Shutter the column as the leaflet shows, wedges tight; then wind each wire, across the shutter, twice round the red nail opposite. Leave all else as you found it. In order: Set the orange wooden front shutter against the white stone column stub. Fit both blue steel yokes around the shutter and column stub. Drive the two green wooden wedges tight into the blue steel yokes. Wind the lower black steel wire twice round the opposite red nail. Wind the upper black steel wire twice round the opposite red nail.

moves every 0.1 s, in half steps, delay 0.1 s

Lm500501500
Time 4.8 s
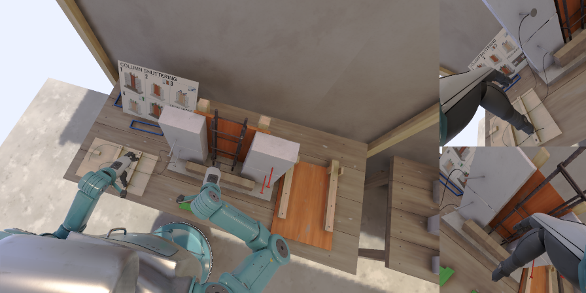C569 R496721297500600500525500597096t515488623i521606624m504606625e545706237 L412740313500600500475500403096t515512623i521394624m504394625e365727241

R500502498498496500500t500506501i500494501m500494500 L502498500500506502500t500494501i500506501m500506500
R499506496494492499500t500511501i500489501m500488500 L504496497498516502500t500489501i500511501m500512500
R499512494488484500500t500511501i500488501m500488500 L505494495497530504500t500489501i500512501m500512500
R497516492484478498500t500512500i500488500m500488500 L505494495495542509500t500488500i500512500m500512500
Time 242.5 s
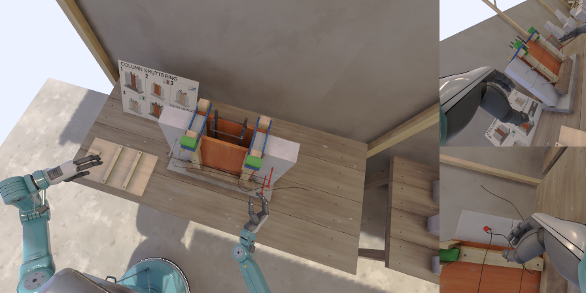C569 R539741284481458589586537536022t515528624i522565625m504566625e547733171 L387711308541582540425556463066t515494625i521413626m504413626e320749272

R475546490473506531500
R481546494473504527500
R482548496475502526500
R483548497476500523500
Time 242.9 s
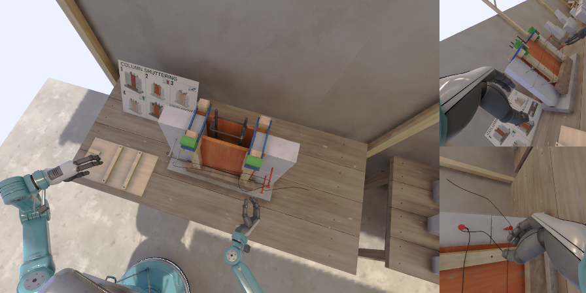C569 R535752283492472596576560523022t515528624i522565625m504566625e547733171 L387711308541582540425556463066t515494625i521413626m504413626e320749272

R488530499483500515500
R497510499
hold
hold
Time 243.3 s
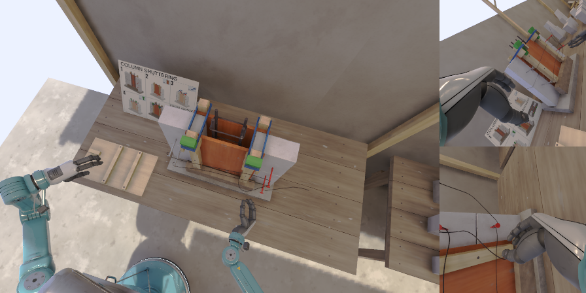C569 R534756283494479598572567519022t515528624i522565625m504566625e547733171 L387711308541582540425556463066t515494625i521413626m504413626e320749272

hold
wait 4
R496492518508502498500
R489482535513502495500
R485482541515504495500e498516550
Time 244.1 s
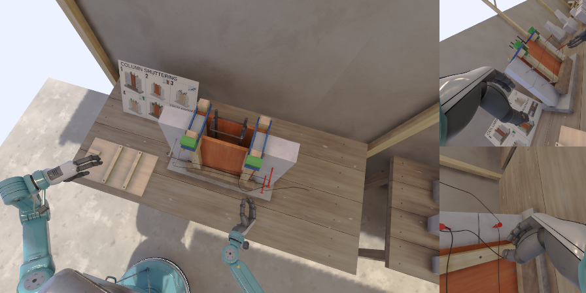C569 R533754286494474597573565521022t515528624i522565625m504566625e547735175 L387711308541582540425556463066t515494625i521413626m504413626e320749272

R489482537515504495500t500503500i499497500m501497500
R489484532513504495500t500505500i499495500m501495500
R492488529510502497500t500505500i500495500m500495500
R496490527t500504500i500494500m500495500
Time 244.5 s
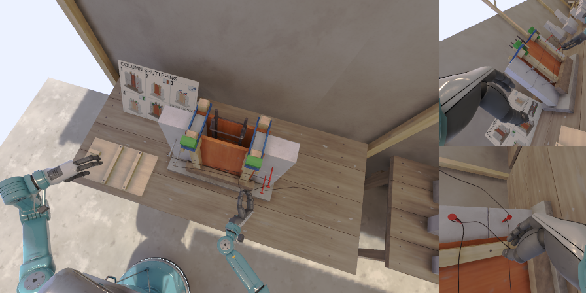C569 R530750293496466594576560525014t515532624i521561626m504561625e546737184 L387711308541582540425556463066t515494625i521413626m504413626e320749272

R499490525500500500500t500504500i500494500m500495500
R503494519t500504500i500494500m500495500
R505500513t500504500i500494500m500495500
R506502508t500504500i500494500m500495500
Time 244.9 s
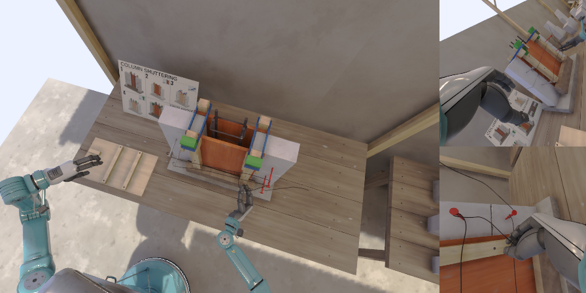C569 R531749297496466594576560525004t515536624i521555626m504556625e545738187 L387711308541582540425556463066t515494625i521413626m504413626e320749272

R504502504t500504500m500495500
R502502499t500505500
R500504496m500499500
R502502495t500505498i500496498m500498499
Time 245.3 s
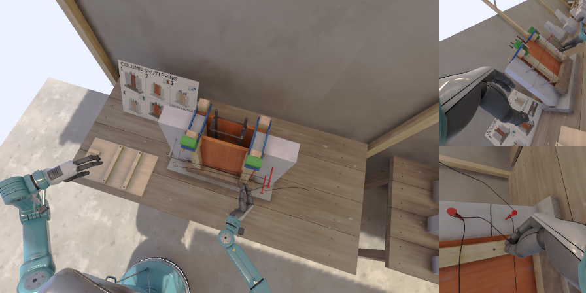C569 R531750298496466594576560526000t515540625i521552626m504551625e545738187 L387711308541582540425556463066t515494625i521413626m504413626e320749272

R500500496498500501500t501510496i499489496m500496498
R494500488496498502500t501515493i499486494m500494497
R488498477496496502500t502515494
R489500470495494503500
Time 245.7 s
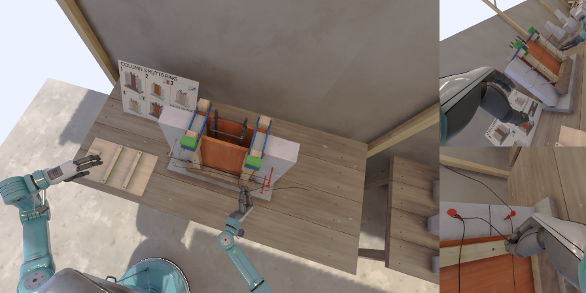C569 R530750295495467594575561525000t515543623i524548625m504548624e546737184 L387711308541582540425556463066t515494625i521413626m504413626e320749272

R489500470494494501500
R498506474494494496500
R507512478495494491500i495491496
R521516487498494483500
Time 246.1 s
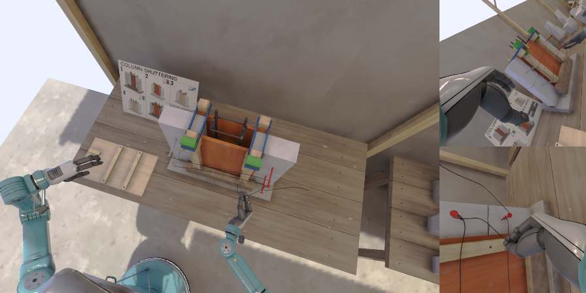C569 R530751289490471595575561526000t515543623i524548625m504548624e546735178 L387711308542582540425556463066t515494625i521413626m504413626e320749272

R529518496499494476500i496490496
R533518503499494476500i498488495
R531512504498494479500t503513495
R524508512503496483500
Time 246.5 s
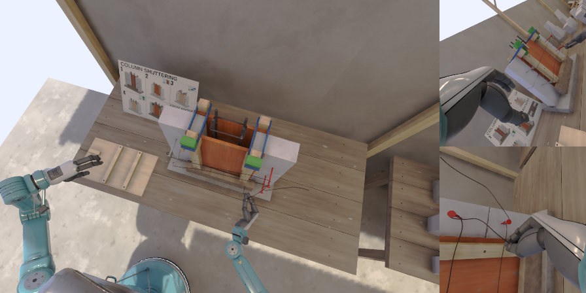C569 R536754289481475595583548529000t513543623i521548625m504548624e547735175 L387711308542582539425556463066t515494625i521413626m504413626e320749272

R519504520507498487500
R511502517
R505500506503500496500
hold
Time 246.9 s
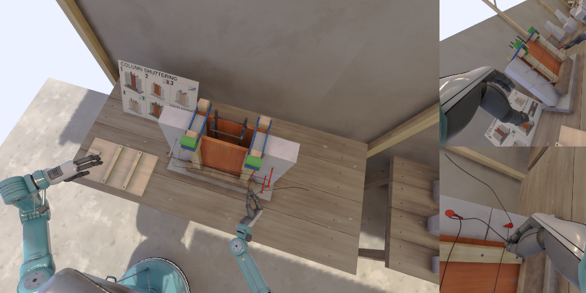C569 R538755292478473594585542532000t513543623i521548625m504548624e546736177 L387711308541582540425556463066t515494625i521413626m504413626e320749272

hold
hold
R505482497488510499500
R509466495479518497500
R513460498478518493500
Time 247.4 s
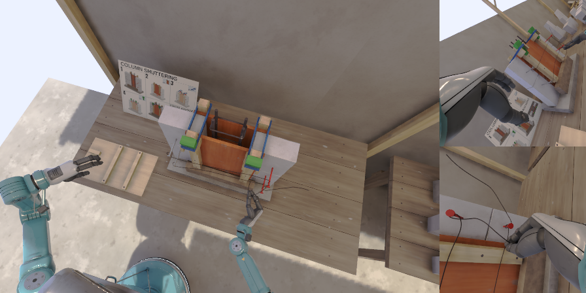C569 R539753292483478596587542525000t513543623i521548625m504548624e547734177 L387711308541582540425555463066t515494625i521413626m504413626e320749272

R516464501482514487500
R519466506489506483500
R522466507498498479500
R525466510505488479500
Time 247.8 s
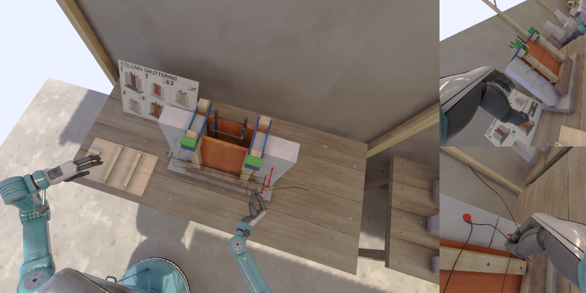C569 R542746293489489599592536515000t513543623i521548625m504548624e547732176 L387711308541582540425556463066t515494625i521413626m504413626e320749272

R525466510512480483500
R525464510515472486500
R523466511515470486500
R519464511512474485500
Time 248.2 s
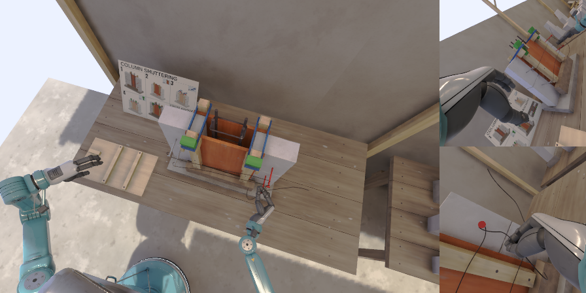C569 R547738295472483594592522532000t513543623i521549625m504548624e547731173 L387711308542582540425556463066t515494625i521413626m504413626e320749272

R518466509509478482500
R521474505504484469500
R525486501501492453500
R526490498498500443500
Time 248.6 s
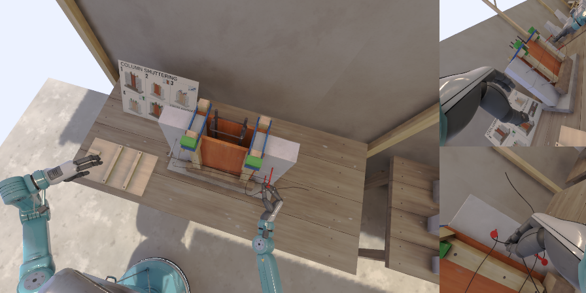C569 R551732296455486588589503545000t513543623i521548625m504549624e547731173 L387711308542582540425556463066t515494625i521413626m504413626e320749272

R524488494493504438500
R525484496492504435500
R524484499492504439500
R516490501494502462500
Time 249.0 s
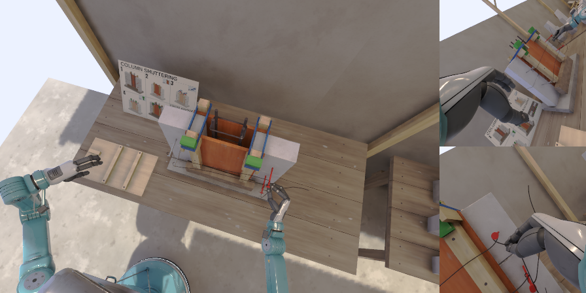C569 R556731296456511589582465545000t513543623i521548625m504548624e547730172 L387711308542582540425556463066t515494625i521413626m504413626e320749272

R507496501499502485500
Re500492500
R500500500500500500500
hold
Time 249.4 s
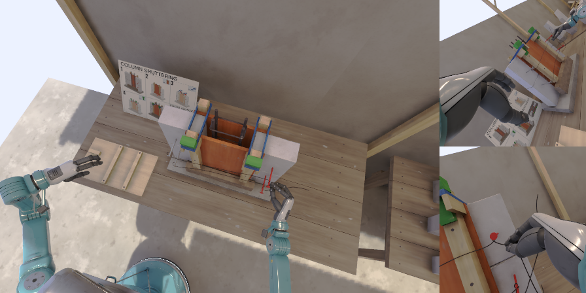C569 R557730296459517589578456545000t513543623i521548625m504548624e547729172 L387711308541582539425556463066t515494625i521413626m504413626e320749272

hold
R509488500495506478500
R517476498493510456500
R517474498500506455500
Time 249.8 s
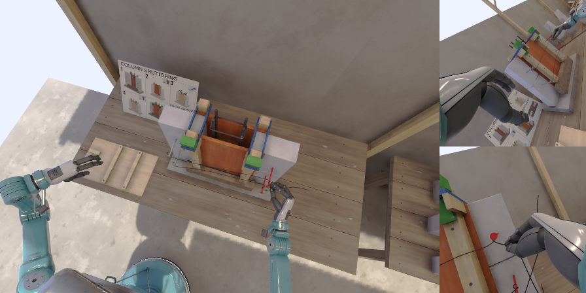C569 R558729296463523590574449544000t513543623i521548625m504548624e547728172 L387711308541582540425556463066t515494625i521413626m504413626e320749272

R513478500508498462500
R507478501506494459500
R504474500500496451500
R500468500491502442500
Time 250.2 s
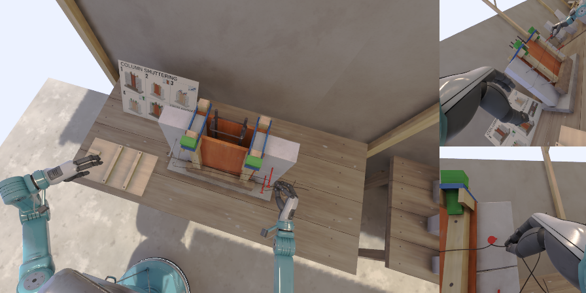C569 R561725296471532590555428543000t513543623i521548625m504548624e547728173 L387711308541582539425556463066t515494625i521413626m504413626e320749272

R496466500482508437500
R493468499480514438500
R491472500481516445500
R487478502482518446500
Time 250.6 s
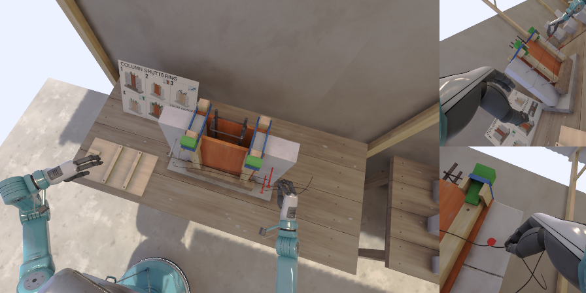C569 R561719296495550586524417550000t513543623i520548625m504548624e547725173 L387711308542582540425556463066t515494625i521413626m504413626e320749272

R481476503484522441500
R479476504485520445500
R487484502492512466500
hold
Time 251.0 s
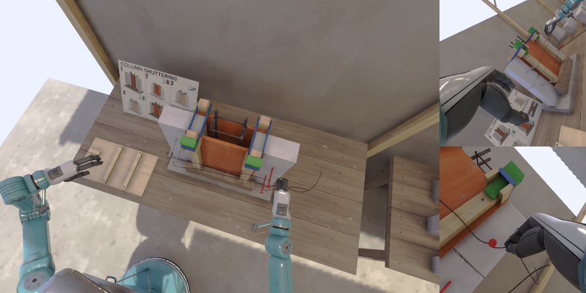C569 R560716297528556578500419558000t513543623i520548625m504548624e547725174 L387711308541582540425555463066t515494625i521413626m504413626e320749272

hold
R501500506495500498500
R503502510489498496500t503508497i500495498m500502500
R503502505487498496500t502491501i501512502m500510501
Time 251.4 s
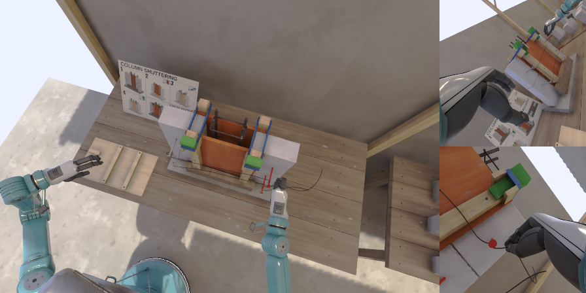C569 R560716297530557577498420560000t513543623i521548625m504548624e547724176 L387711308541582540425556463066t515494625i521413626m504413626e320749272

R500500500486496494500t502475501i501525501m498530503
R496496493490494489500t501472502i500527501m500524502
R491492482495492487500t501476499i500518499m501515499
R489490465506492490500t500488499i500511499m501508498
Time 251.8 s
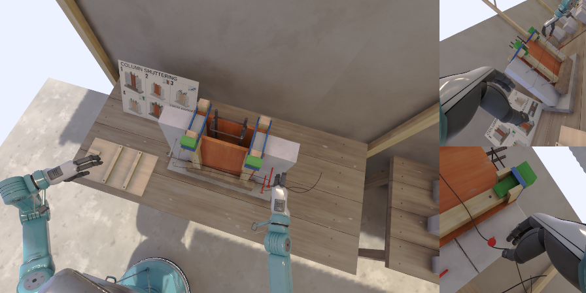C569 R559715296531561573491425566038t515519625i521572626m503573627e547723175 L387711308541582540425556463066t515494625i521413626m504413626e320749272

R488488450515492499500t500497499
R487488435521490514500t500501500
R484488425523490527500t500502500
R484490432510492524500
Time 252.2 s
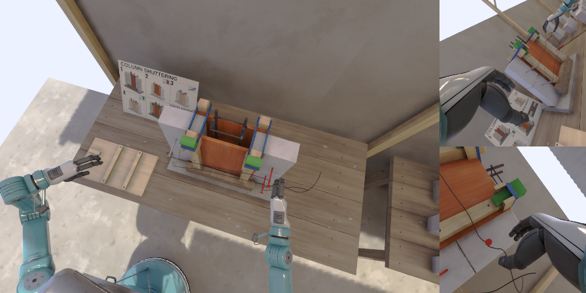C569 R557712285525553581490418556051t515513624i522579625m504579625e546723160 L387711308542582539425556463066t515494625i521413626m504413626e320749272

R484494447497494517500
R485496463495496512500
R487498466496498509500
R487502462498500510500
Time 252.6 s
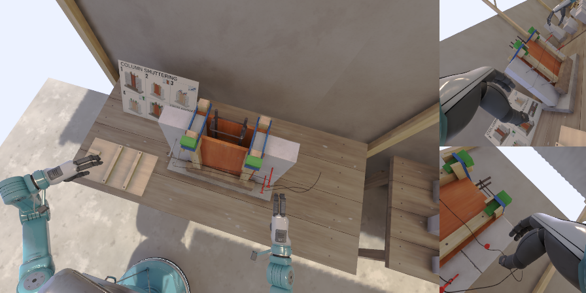C569 R553711274515554582498417555050t515514624i522579625m504579625e543721151 L387711308542582539425556463066t515494625i521413626m504413626e320749272

R488506459501502511500
R489510456505506511500
R491516455506508512500
R492520453506508512500
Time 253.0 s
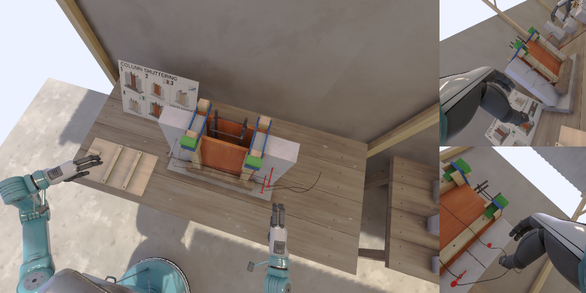C569 R551712265514554583506416554050t515514624i522579625m504579625e539723141 L387711308542582539425556463066t515494625i521413626m504413626e320749272

R492522457507508510500
R494514474505506506500
R498506492
hold
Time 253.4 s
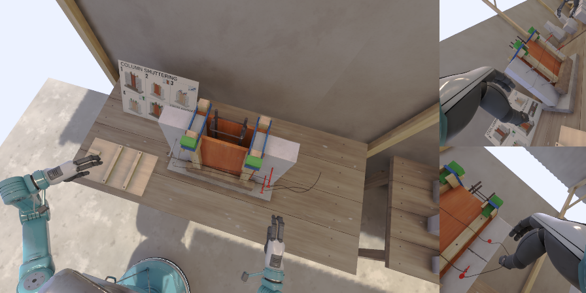C569 R549715258514551585514414549050t515514624i522579625m504579625e536729136 L387711308542582540425556463066t515494625i521413626m504413626e320749272

R500502500
hold
R500500500
hold
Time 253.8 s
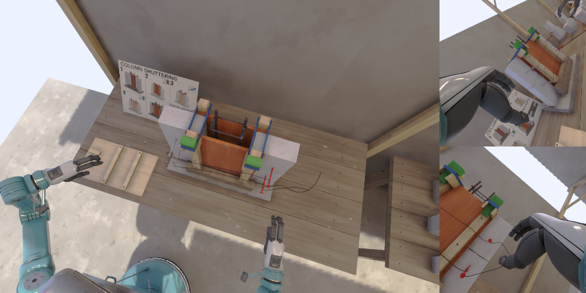C569 R549716258514551585514414550050t515514624i522579625m504579625e536729136 L387711308541582540425556463066t515494625i521413626m504413626e320749272

hold
hold
hold
hold
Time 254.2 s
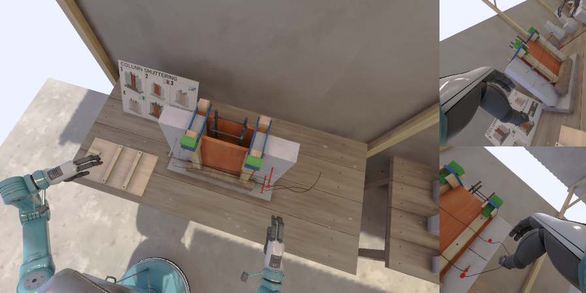C569 R550715258514551585514414550050t515514624i522579625m504579625e536729136 L387711308541582540425556463066t515494625i521413626m504413626e320749272

done
